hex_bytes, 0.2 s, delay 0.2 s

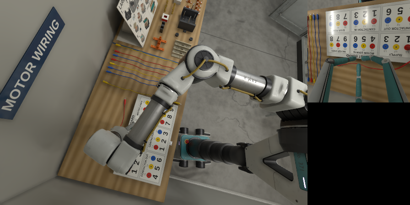R -43 703 29, 19 96 19, -67 26 -70, 20, tips 0 -16 200, 14 8 199, -15 8 200. Base. Camera 847, 11 96 24, 99 -12 0

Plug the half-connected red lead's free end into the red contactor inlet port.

69B72995EA466F766EE22800800800800800800800800800800800800
